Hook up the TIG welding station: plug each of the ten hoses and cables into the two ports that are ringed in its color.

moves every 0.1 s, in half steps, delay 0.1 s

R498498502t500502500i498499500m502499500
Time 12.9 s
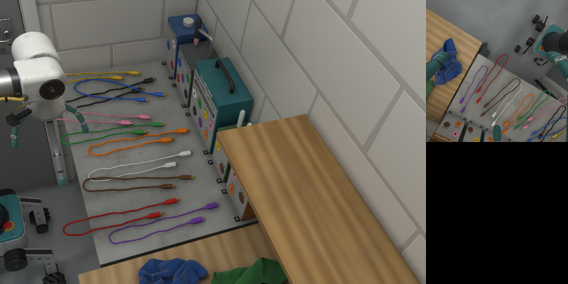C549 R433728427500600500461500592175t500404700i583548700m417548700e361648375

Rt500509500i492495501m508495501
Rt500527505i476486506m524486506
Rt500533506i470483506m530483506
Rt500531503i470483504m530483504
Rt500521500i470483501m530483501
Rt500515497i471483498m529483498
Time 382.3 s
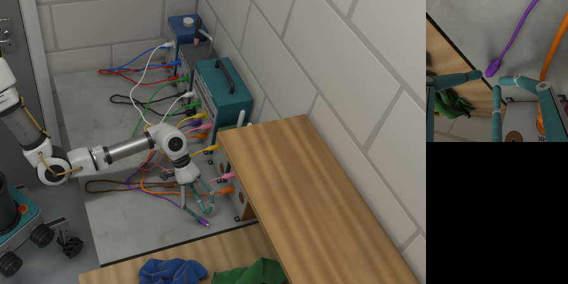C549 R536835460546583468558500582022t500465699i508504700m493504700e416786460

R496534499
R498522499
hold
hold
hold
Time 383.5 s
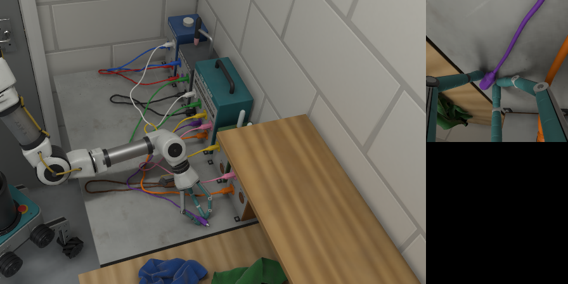C549 R536842460545583468558500581016t500469700i505503700m495502701e415787461

Rt500505500
Rt500501500i497498499m504499499
R496490499t500513496i482490491m519490491
R496480499t500526491i468481481m534481480
R498464499t500530489i463479477m538479476
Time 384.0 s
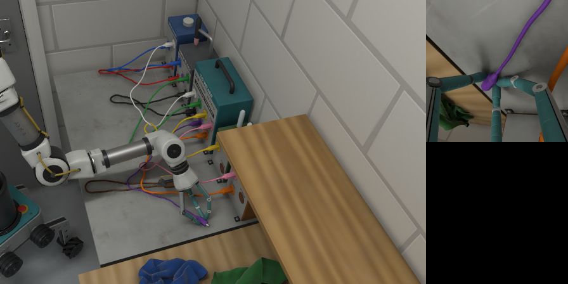C549 R535842459545583467558500581011t500474699i504502700m495502701e414787460

R498454499t500523493i470483483m532483482
R498462499
hold
R496488499500502500500
hold
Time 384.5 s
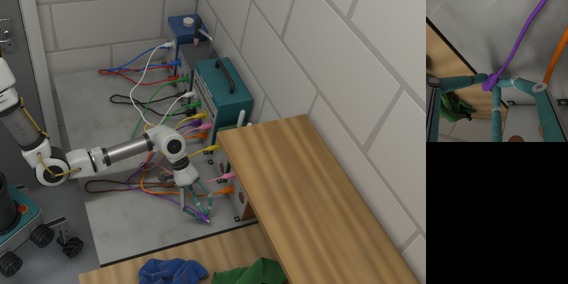C549 R535836459545583468558500581008t500476698i503502699m496502700e415787459

hold
R498496501
R496494501
R482480503498496499500
R465464506499490498500
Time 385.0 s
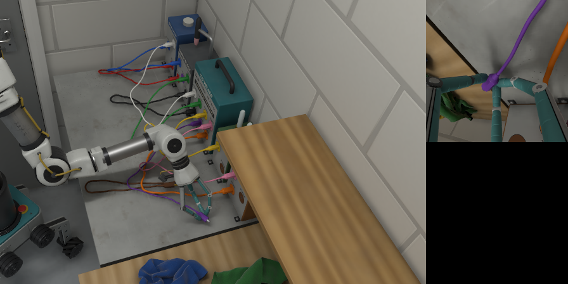C549 R535835459545583467559500581008t500476698i503502699m496502700e415787460

R436442512499486498500
R410428515499482498500
R392418520498478499500
R383414521498476499500t500523492i468481481m534481480
R381414529498476499500t500527491i464479478m537479477
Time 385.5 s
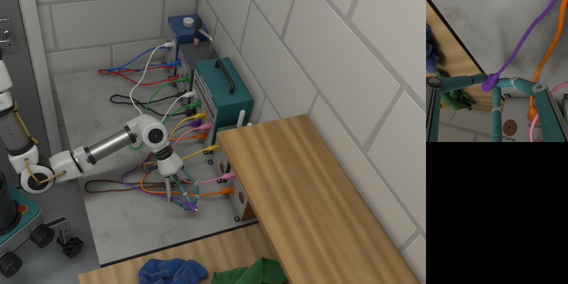C549 R521824462550582472549500587008t500476698i503502699m496502700e405789454

R383414536496476499500t500530489i461477474m541477473
R386418551496476499500t500531488i459476473m542476472
R392422566496476499500
R400430583498476499500
R409436596498476499500
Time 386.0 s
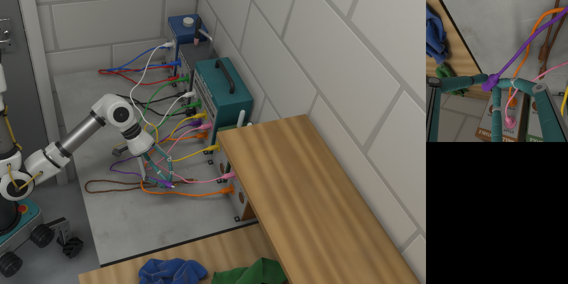C549 R500807472555581479534501594008t500477698i502502699m496502700e391791448

R416442606498476499500
R424444613499476498500
R433450620498474499500e520510544
R444456625498474499500e530510553
R458464632498474499500t500523492i467480480m535480479e542508563
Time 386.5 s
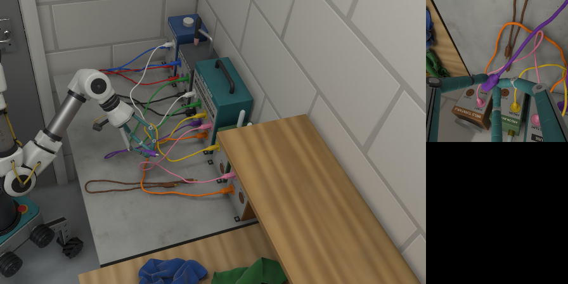C549 R485797494559580487518503598007t500477697i502502699m496502700e390793452

R476472637498474499500t500520494i470482483m531482482e551506567
R495484641498474499500e555502573
R510492641499474498500
R520496642499476498500m532482482
R524498643499476498500
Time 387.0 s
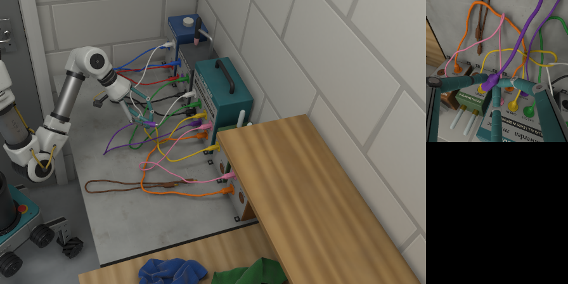C549 R482793522561579496501504600008t500477698i503502699m496502700e399794466

R526500644499476498500
R526500642499474498500
R527500640499474498500
R527500640499474498500t500525492i466480479m535480478
R527500640499476498500t500528490i463478476m539478475
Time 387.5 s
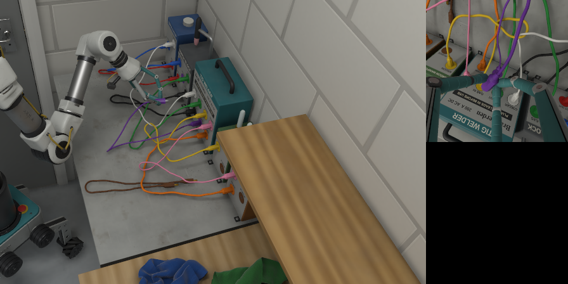C549 R488793551562578505484507599008t500477698i503502699m496502700e409791482

R526500642499476498500t500531489i459476473m543476472
R526500642499474498500
R526502642501474498500m542476472
R524514637500474500500
R521530632498476499500
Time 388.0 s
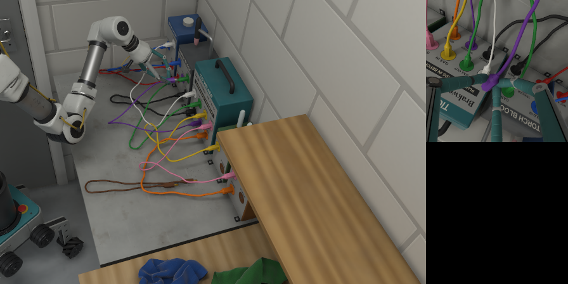C549 R494794579561578514468508594008t500477698i503502699m496502700e417786498

R512558619497482503500
R502582605498490508500
R493602586497496510500
R490608568497498510500
R495592551498500508500
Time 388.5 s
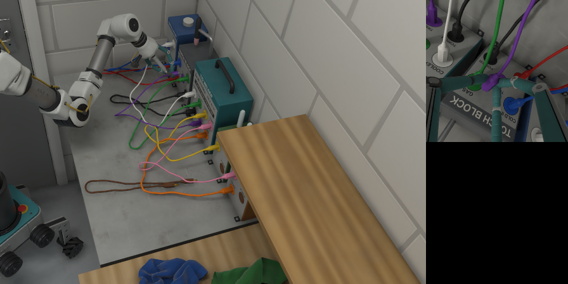C549 R496809602557581517460509591008t500477698i503502699m496502700e419781511

R504566537498500506500
R504536522
Rt500524492i467480480m535480479
Rt500521494i470482483m531482482
R498498499
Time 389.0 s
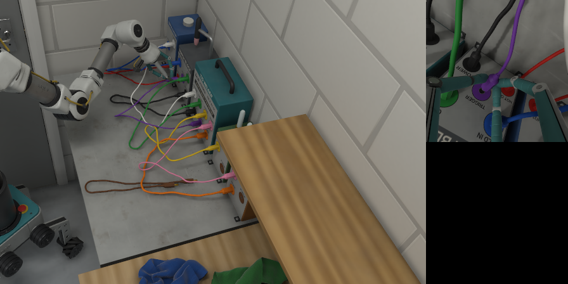C549 R496820608554583516459509591008t500477698i503502699m496502700e418779516

hold
hold
R508496502499498502500
R515496505
R521496506499498502500
R519496506
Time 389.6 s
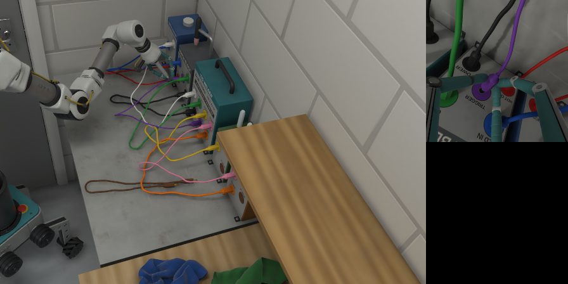C549 R497820608553583516459509591008t500476698i503502699m496502700e418779517

R515496505
R511496505
Rt500523493i468481481m533481481
Rt500526491i464479478m537479477
Rt500530489i460477474m540477474
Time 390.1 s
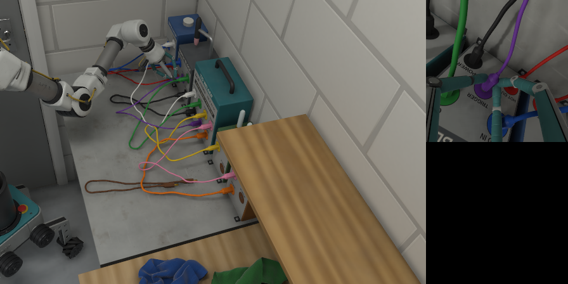C549 R500821609553584516458509590008t500476698i503502699m496502700e420777519

Rt500531488i459476472m542476472
Rt500531489
Ri459476473
R506496502t500536486i453473466m547473466
R510496503t500544481i446469457m555469456
R513496506t500545480i445468455m556468454
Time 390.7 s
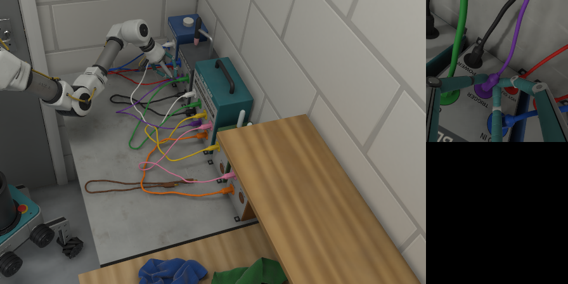C549 R500820609552584516458509590007t500477697i503502699m497502700e420777519

R519494508
R520494510i444467454
R522492511
R523492513t500544480
hold
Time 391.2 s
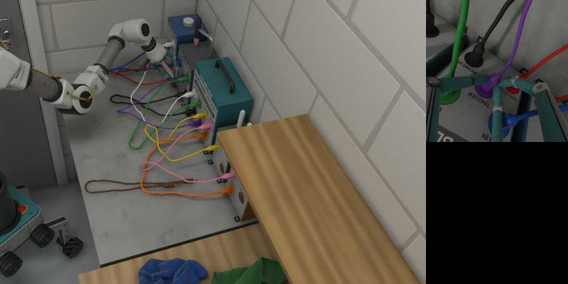C549 R502820609552584515459509591007t500479696i504503699m498503699e421775520

hold
hold
R512494508
hold
hold
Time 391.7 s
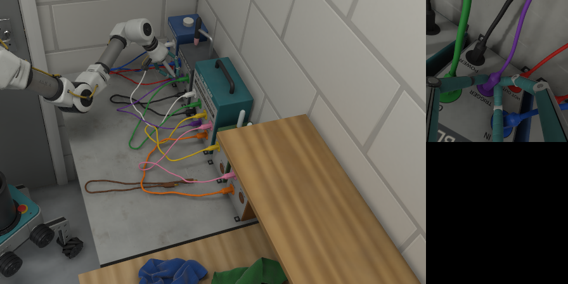C549 R503820610552584515459509591007t500478696i506502700m500502699e422775521

R505496506
R498496501
R492498500
R488498498
hold
hold
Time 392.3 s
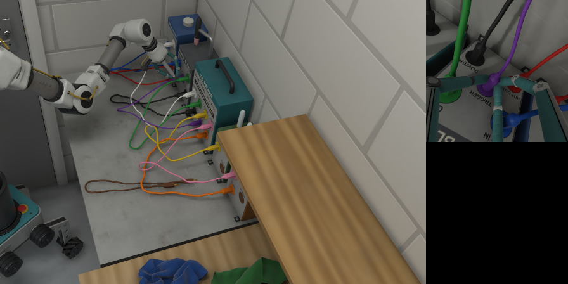C549 R503820610553584516459509591007t500478696i505502700m499503699e421776520

hold
hold
Rt500489500i500500499m497500499
Rt500483500i503502500m493502500
Rt500480500
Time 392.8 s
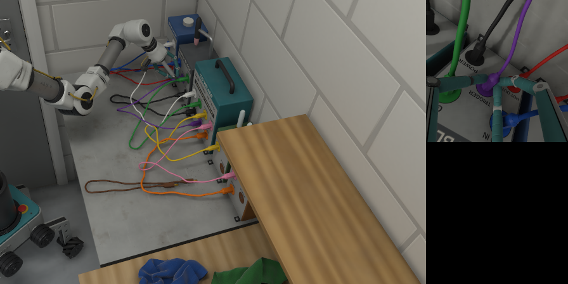C549 R502820610553583516458509590011t500474696i505502700m497502699e421776519

Rt500488500
Rt500498501m496505501
Rt500506502m496508502
Rt500506502m496510503
Rm497510503
